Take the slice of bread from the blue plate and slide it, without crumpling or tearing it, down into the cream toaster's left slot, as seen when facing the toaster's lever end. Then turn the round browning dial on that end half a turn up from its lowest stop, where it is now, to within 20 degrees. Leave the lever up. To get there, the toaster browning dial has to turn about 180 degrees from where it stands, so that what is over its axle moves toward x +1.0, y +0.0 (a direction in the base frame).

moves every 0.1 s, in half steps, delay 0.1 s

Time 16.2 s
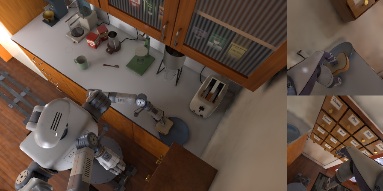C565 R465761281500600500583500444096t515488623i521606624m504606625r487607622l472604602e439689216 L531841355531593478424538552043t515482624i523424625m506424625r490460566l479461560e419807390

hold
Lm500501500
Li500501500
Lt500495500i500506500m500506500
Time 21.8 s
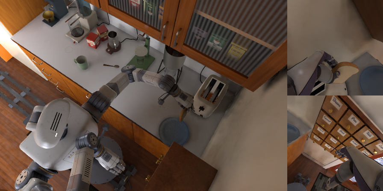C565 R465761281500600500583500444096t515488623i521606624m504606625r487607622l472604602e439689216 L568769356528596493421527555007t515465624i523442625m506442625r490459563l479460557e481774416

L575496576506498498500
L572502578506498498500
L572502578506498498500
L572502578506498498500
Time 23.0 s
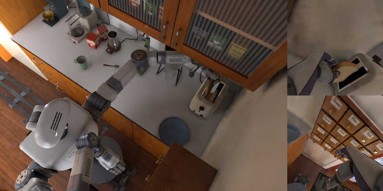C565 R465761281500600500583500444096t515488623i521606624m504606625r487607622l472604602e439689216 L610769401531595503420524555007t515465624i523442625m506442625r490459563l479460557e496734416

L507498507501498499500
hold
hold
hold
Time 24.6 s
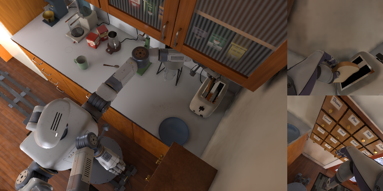C565 R465761281500600500583500444096t515488623i521606624m504606625r487607622l472604602e439689216 L611769402531595504420524555007t515465624i523442625m506442625r490459563l479460557e496731415

L496526504
L497534503
L500532503
L501532499501500501500
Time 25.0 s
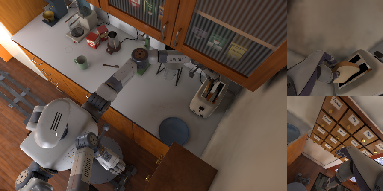C565 R465761281500600500583500444096t515488623i521606624m504606625r487607622l472604602e439689216 L610775403531595504420524555007t515465624i523442625m506442625r490459563l479460557e496736416

L504534496503500503500
L504538496504500504500
L504542496
L506544498501500504500
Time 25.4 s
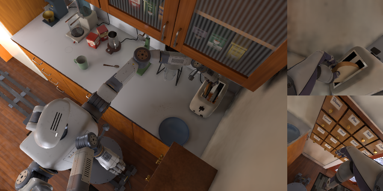C565 R465761281500600500583500444096t515488623i521606624m504606625r487607622l472604602e439689216 L611784402529596506419521555007t515465624i523442625m506442625r490459563l479460557e498731413

L506544498501500504500
L506542498503500503500
L503536497
L501520499501500501500
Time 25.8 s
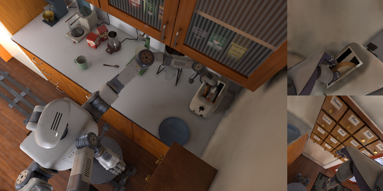C565 R465761281500600500583500444096t515488623i521606624m504606625r487607622l472604602e439689216 L612793401527596507419518555007t515465624i523442625m506442625r490459563l479460557e502730410

hold
hold
hold
hold
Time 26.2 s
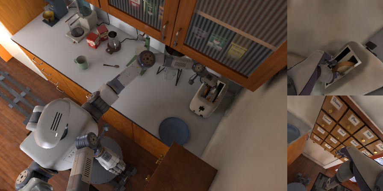C565 R465761281500600500583500444096t515488623i521606624m504606625r487607622l472604602e439689216 L612793401526596507419518555007t515465624i523442625m506442625r490459563l479460557e503730409

hold
hold
hold
hold
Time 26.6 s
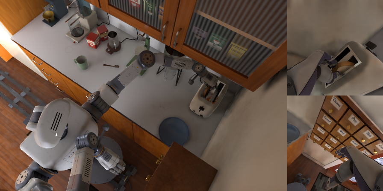C565 R465761281500600500583500444096t515488623i521606624m504606625r487607622l472604602e439689216 L612793401526596507419518555007t515465624i523442625m506442625r490459563l479460557e503730409

hold
hold
hold
Lt500503500i501497501m500496500
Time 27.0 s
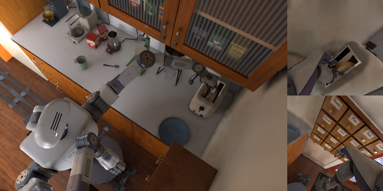C565 R465761281500600500583500444096t515488623i521606624m504606625r487607622l472604602e439689216 L612793401526596507419518555007t515465624i523442625m506442625r490459563l479460557e503730409

Lt500510501i501489501m500489500r500500502l500501501
Lt500515500i500485500m500485500l500500502
Li500487500m500488500r500500502l500500502
Lt500507500i500493500r500500502l500500501
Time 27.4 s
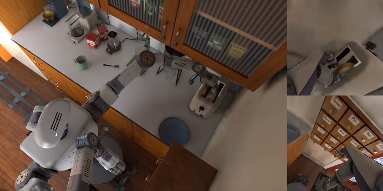C565 R465761281500600500583500444096t515488623i521606624m504606625r487607622l472604602e439689216 L612793401526596507419518555035t515478624i524428625m506428625r490459565l478460559e503730409

hold
Ll501501501
hold
L500498500
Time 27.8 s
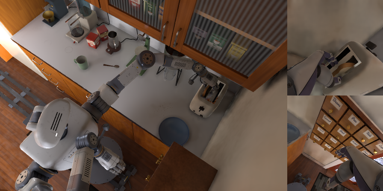C565 R465761281500600500583500444096t515488623i521606624m504606625r487607622l472604602e439689216 L612793401526596507419518555040t515481624i524426626m507426625r490459566l479461560e503730409

hold
hold
L500498500
L499482496
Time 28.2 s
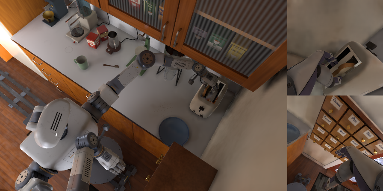C565 R465761281500600500583500444096t515488623i521606624m504606625r487607622l472604602e439689216 L612793401526596507419518555040t515481624i524426626m507426625r490459566l479461560e503730409

L494466490
L487460482
L480464475501500499500e471516528
L479468470e470550529
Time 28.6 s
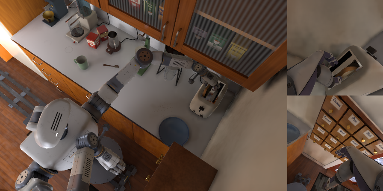C565 R465761281500600500583500444096t515488623i521606624m504606625r487607622l472604602e439689216 L609785398527596508419518556040t515481624i524426626m507426625r490459566l479461560e498730413

L480478462501500499500e475588522
L480490456503500497500e478602511
L476496457504498496500
L473498457504498496500
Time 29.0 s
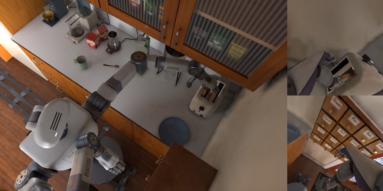C565 R465761281500600500583500444096t515488623i521606624m504606625r487607622l472604602e439689216 L605782389528595509419519556040t515481624i524426626m507426625r490459566l479461560e493749417

L468500451504498496500
L455500428506498495500
L445502407507498493500
L442502401507500493500
